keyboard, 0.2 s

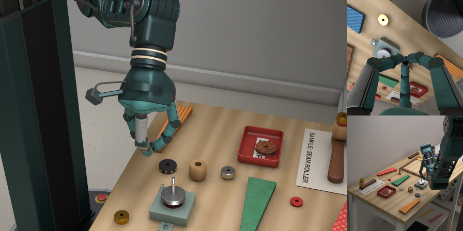R -42 596 786, 1 100 0, 22 0 97, 11, tips 0 -12 152, 13 7 152, -13 7 152. Base. Camera 707, 0 56 83, 100 0 0

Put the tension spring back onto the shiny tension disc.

> d18 r8 s24 e1 x11
